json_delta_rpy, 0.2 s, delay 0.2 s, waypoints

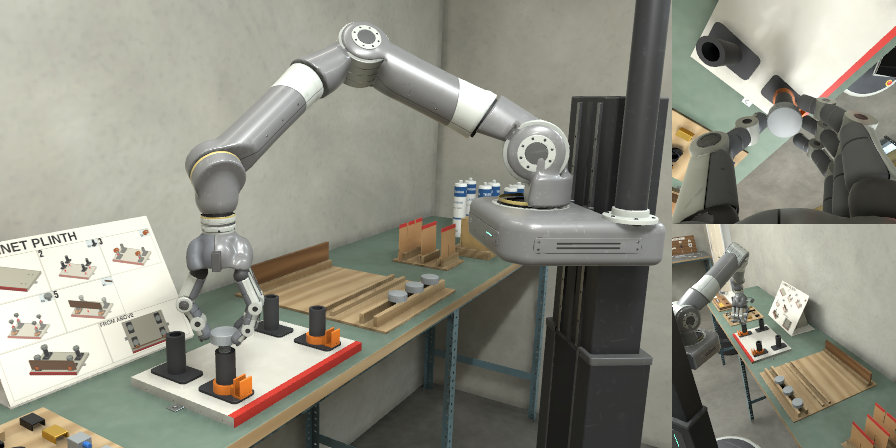R 650 146 133, -2 0 -100, -100 -4 2, 44, tips 0 -34 176, 30 25 177, 0 33 179, -30 25 177. Base. Camera 512 1193 535, -5 -98 -20, -100 5 1

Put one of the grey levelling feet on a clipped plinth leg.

{"arm": {"position": {"x": 0.1, "y": 0.1, "z": -3.1}, "rotation": {"roll": 0.1, "pitch": -0.8, "yaw": 0.0}, "grip": 0.19, "thumb": {"thumb_x": 0.0, "thumb_y": 9.2, "thumb_z": -1.8}, "index": {"index_x": 0.0, "index_y": -1.3, "index_z": -0.8}, "middle": {"middle_x": 0.0, "middle_y": -10.4, "middle_z": -2.3}, "ring": {"ring_x": 0.0, "ring_y": -1.3, "ring_z": -0.3}}, "base": {"forward": 0.1, "left": 0.0, "turn_left": 0.0}}
